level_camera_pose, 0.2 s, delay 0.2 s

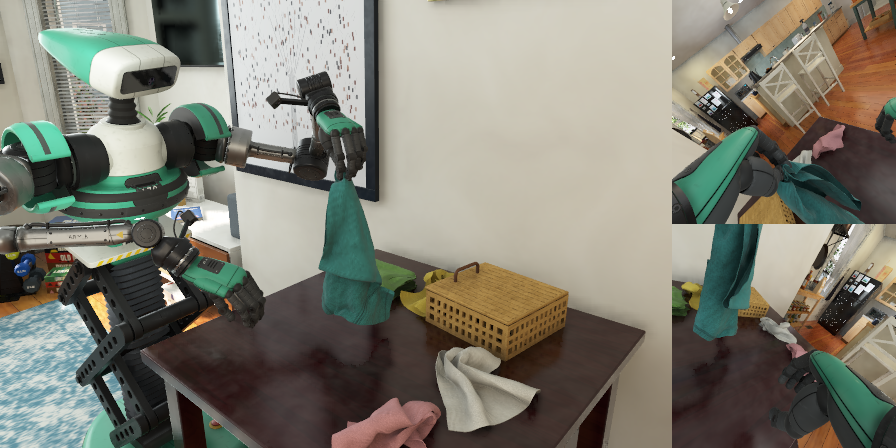R -185 459 864, 21 97 14, 96 -17 -23, 35, tips 15 22 124, 21 72 125, 4 72 125, -13 73 122, -27 75 109. L 0 238 1025, 11 96 -24, -40 26 88, 0, tips 6 -53 118, 18 -54 124, 3 -63 128, -13 -52 122, -28 -54 109. Camera 1352, -1 32 95, 100 3 0
R454615466521597514596483477035t500500500i500500500m500500500r500500500l500500500 L500559506511596476460526588000t500500500i500500500m500500500r500500500l500500500

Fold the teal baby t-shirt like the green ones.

R458614471532592525590479461035i500499500r500501500l500501500 L499561506513596477454526585000t514479487i501517492m501516492
